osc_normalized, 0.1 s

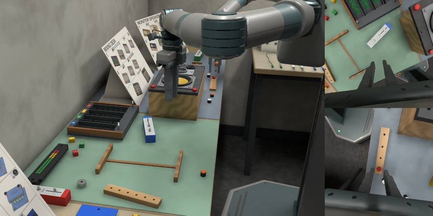R 440 -305 839, 0 0 -100, 98 20 0, 32. L 445 378 964, 0 0 -100, -16 -99 0, 26. Base. Camera 76 1471 1451, 31 -85 -42, -94 -35 1

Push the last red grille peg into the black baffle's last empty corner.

[0.001, -0.001, -0.046, 0.000, 0.000, 0.000, 0.49, 0.000, 0.000, 0.000, 0.000, 0.000, 0.000, 0.59, 0.000, 0.000, 0.000]
